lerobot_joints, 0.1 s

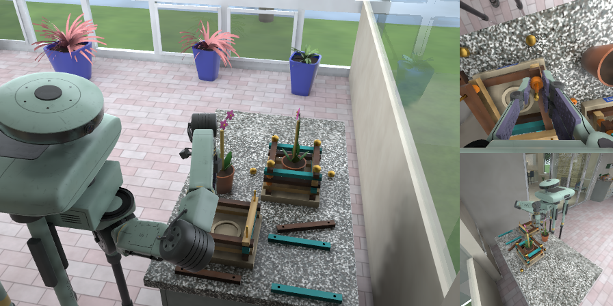R joints 38 116 -53 124 -47 102 -65, 459 176 120, 0 0 -100, 27 96 0, 19. Torso joints 610. Base. Camera 688 -748 967, -14 80 -59, 99 17 0
{"j1.pos": 37.5, "j2.pos": 115.5, "j3.pos": -53.0, "j4.pos": 124.2, "j5.pos": -47.5, "j6.pos": 101.9, "j7.pos": -64.6, "grip.pos": 16, "t1.pos": 609.9, "forward.pos": 0.0, "left.pos": 0.0, "turn_left.pos": 0.0}

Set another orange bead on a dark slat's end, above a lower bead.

{"j1.pos": 37.6, "j2.pos": 114.9, "j3.pos": -53.7, "j4.pos": 125.3, "j5.pos": -48.2, "j6.pos": 101.2, "j7.pos": -64.3, "grip.pos": 0, "t1.pos": 609.9, "forward.pos": 0.0, "left.pos": 0.2, "turn_left.pos": 0.0}
